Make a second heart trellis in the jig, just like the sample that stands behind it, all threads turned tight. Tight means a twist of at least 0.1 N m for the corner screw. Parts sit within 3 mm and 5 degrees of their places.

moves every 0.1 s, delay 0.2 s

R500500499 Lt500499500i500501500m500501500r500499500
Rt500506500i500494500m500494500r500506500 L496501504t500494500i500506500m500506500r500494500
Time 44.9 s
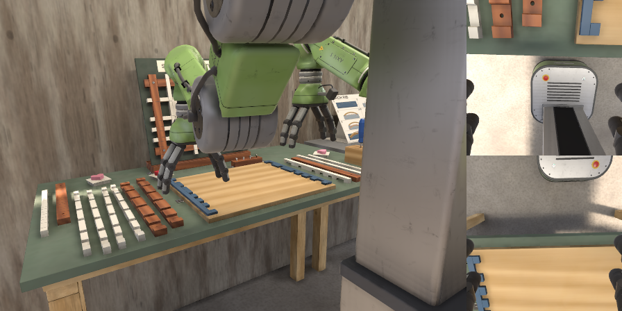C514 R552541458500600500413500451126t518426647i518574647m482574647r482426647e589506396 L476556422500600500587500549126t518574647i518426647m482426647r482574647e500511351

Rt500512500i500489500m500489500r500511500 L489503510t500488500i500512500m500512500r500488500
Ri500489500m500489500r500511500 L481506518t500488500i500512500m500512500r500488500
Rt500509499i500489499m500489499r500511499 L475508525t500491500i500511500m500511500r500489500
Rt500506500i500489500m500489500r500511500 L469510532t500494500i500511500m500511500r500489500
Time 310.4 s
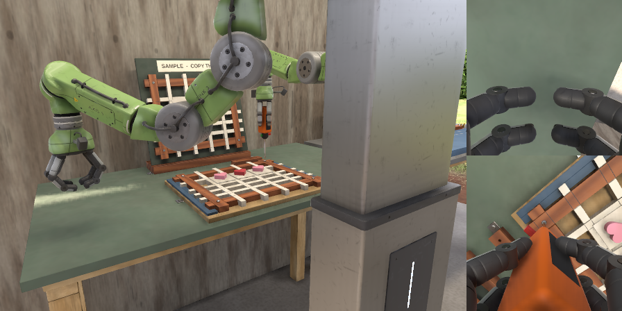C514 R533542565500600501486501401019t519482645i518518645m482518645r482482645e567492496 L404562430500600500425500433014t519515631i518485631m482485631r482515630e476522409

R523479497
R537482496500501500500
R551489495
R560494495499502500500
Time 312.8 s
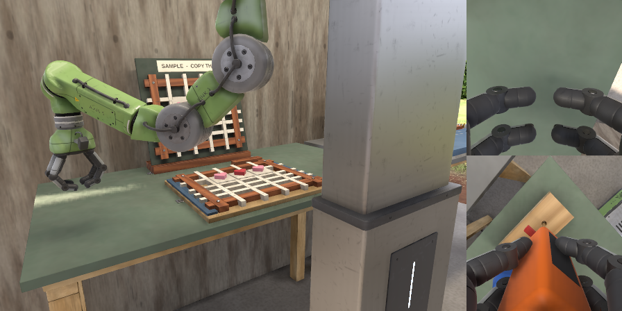C514 R650535557500600501475501403019t519482645i518518645m482518645r482482645e612489491 L405561430500600500425500433014t519515631i518485631m482485631r482515630e475522409

R500499499
R499500500500501500500
R498502500499501500500
R498504499
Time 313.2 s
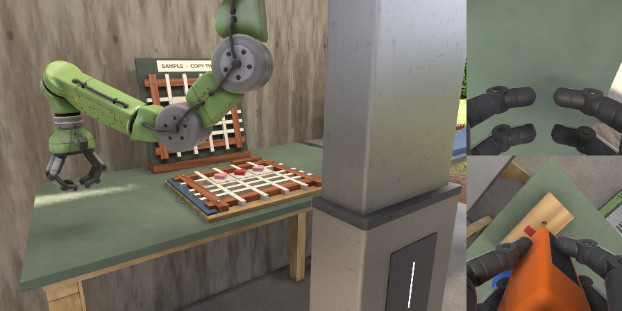C514 R649535557500600501474501403019t519482645i518518645m482518645r482482645e612489491 L405562430500600500425500433014t519515631i518485631m482485631r482515630e475522409

R499506498
R500509498
R500512498
R500516499
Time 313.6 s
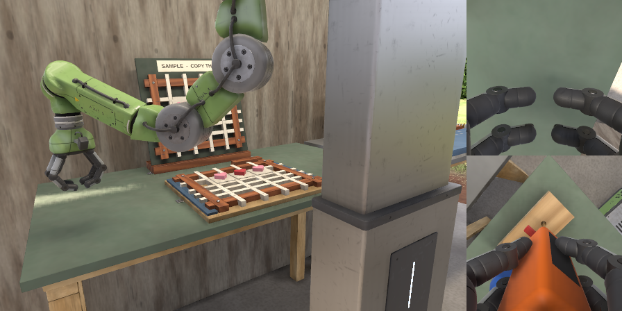C514 R649538557500600500474500403019t519482645i518518645m482518645r482482645e612490491 L405561430500600500425500433014t519515631i518485631m482485631r482515630e475522409

R500520499
R500521499
R500520498
R500515498
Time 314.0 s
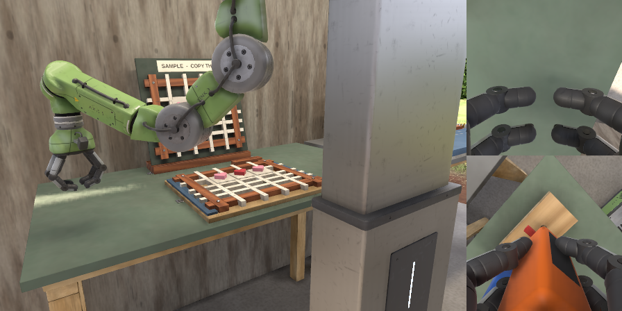C514 R649547557500600500474499403019t519482645i518518645m482518645r482482645e612495490 L405561430500600500425500433014t519515631i518485631m482485631r482515630e475522409

R500510498
R500505498
R500503499
hold
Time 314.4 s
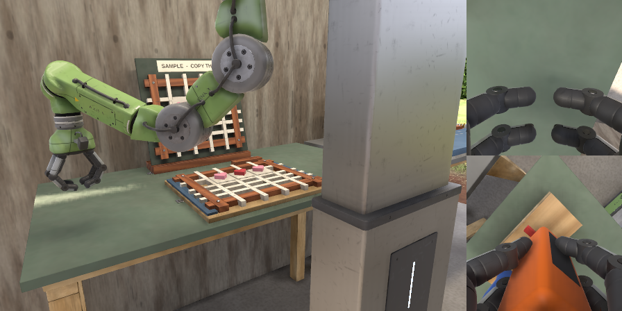C514 R649552557500600500474500403019t519482645i518518645m482518645r482482645e611498490 L405561430500600500425500433014t519515631i518485631m482485631r482515630e475522409

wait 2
R500498498
hold
R499498497
R498498497
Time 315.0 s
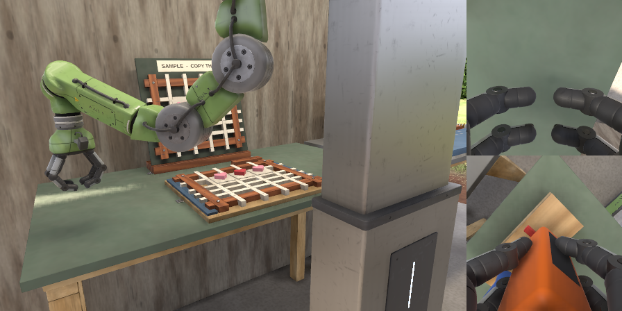C514 R649553557500600500474500403019t519482645i518518645m482518645r482482645e611498490 L405561430500600500425500433014t519515631i518485631m482485631r482515630e475522409

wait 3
Rt500513495i500480492m500481493r500521492
Rt500501500i500498500m500498500r500502500
Rt500499500i500501500m500501500r500499500
Rt499499500i500501500m500501500r500499500
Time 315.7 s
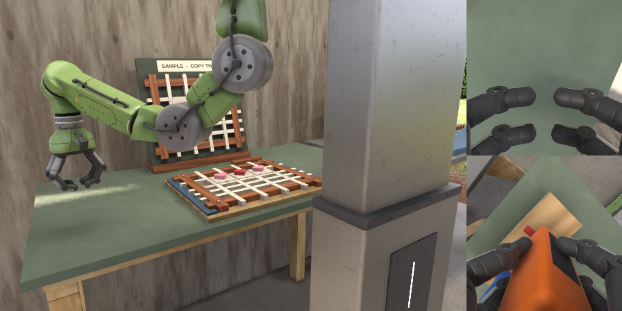C514 R649553556500600500474500403019t519482645i518518645m482518645r482482645e611499489 L405561430500600500425500433014t519515631i518485631m482485631r482515630e475522409

Rt499498499i500501499m500501499r500499499
Ri500502499m500502499r500498499
Rt500491500i500509500m500510500r500491500
R500499499t500485501i500515500m500516500r500485500
Rt500485502i500514501m500515501r500486501
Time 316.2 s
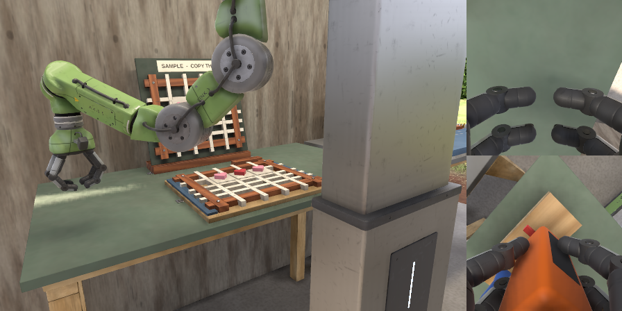C514 R649553556500600500474500403027t519478645i518521645m482521645r482478646e611498489 L405562430500600500425500433014t519515631i518485631m482485631r482515630e475522409

Rt500494501i500508501m500507501r500493501
Ri500502501
Rr500501500
Rm500499500
